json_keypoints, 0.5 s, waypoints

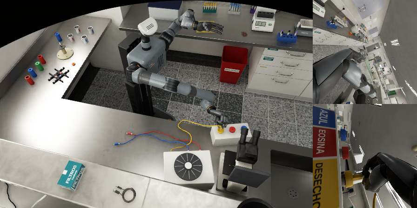R 756 -142 183, 51 -82 -27, 73 25 63, 0, tips 19 46 99, 24 51 111, 6 45 64, -14 43 57. L 414 317 543, 88 -45 17, -48 -85 24, 96, tips 17 13 122, 29 -106 123, 6 -107 125, -18 -107 121. Base. Camera 888 -935 1520, -38 44 -82, 81 58 -7
{"right": {"points": [694.7, -44.1, 215.2, 748.6, -144.8, 177.1, 763.3, -139.8, 189.7], "thumb": [18.7, 45.9, 99.2], "index": [24.2, 50.8, 111.4], "middle": [5.6, 45.0, 63.7], "ring": [-13.5, 42.8, 56.6]}, "left": {"points": [308.6, 370.5, 522.2, 386.2, 267.9, 556.9, 441.6, 366.0, 529.4], "thumb": [16.8, 12.6, 122.0], "index": [29.1, -106.0, 123.5], "middle": [5.6, -106.9, 124.6], "ring": [-18.0, -107.0, 121.0]}, "base": [0.0, 0.0, 0.000]}

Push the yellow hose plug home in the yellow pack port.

{"right": {"points": [694.4, -55.2, 204.7, 747.4, -156.1, 165.9, 762.2, -151.1, 178.4], "thumb": [17.7, 40.3, 105.1], "index": [23.2, 40.9, 103.5], "middle": [5.6, 43.7, 68.3], "ring": [-13.5, 41.2, 60.9]}, "left": {"points": [309.6, 366.2, 522.2, 387.3, 263.5, 556.7, 442.7, 361.7, 529.3]}}
